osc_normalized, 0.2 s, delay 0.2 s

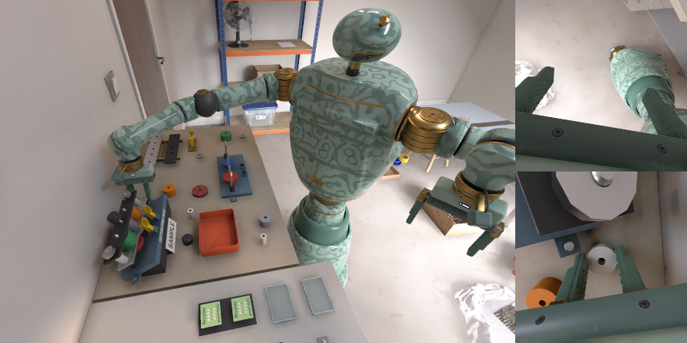R 660 -361 925, 11 16 -98, 82 -57 0, 34. L 301 380 1087, 0 0 -100, 0 -100 0, 110. Base. Camera 824 312 1528, -57 -52 -63, -69 73 2

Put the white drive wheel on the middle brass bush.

[-0.068, 0.023, 0.240, -0.001, -0.001, 0.053, 0.49, 0.000, 0.000, 0.000, 0.000, 0.000, 0.000, -1.00, 0.000, 0.000, 0.000]
